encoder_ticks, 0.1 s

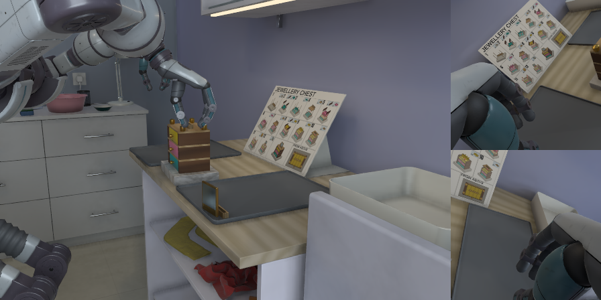R joints 153 49 -105 137 68 -88 98, 607 -124 214, 3 -4 -100, 98 -18 4, 24, tips 21 36 153, 34 80 154, 9 80 154. L joints 148 102 -86 137 91 -74 24, 501 412 269, 6 -1 -100, -97 23 -6, 28, tips 22 -34 153, 34 -83 155, 9 -82 154. Torso joints 290. Base. Camera 529 -1208 388, 15 96 -23, 99 -15 0
3792,2602,853,3603,2821,1050,3162,24,21,36,153,34,80,154,9,80,154,3735,3206,1072,3605,3078,1204,2321,28,22,-34,153,34,-83,155,9,-82,154,290,0,0,2048

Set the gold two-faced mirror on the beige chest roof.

3761,2738,817,3615,2752,1196,2958,24,21,36,153,34,80,154,9,80,154,3735,3205,1073,3605,3078,1202,2321,28,22,-34,153,34,-83,155,9,-82,154,290,0,0,2048
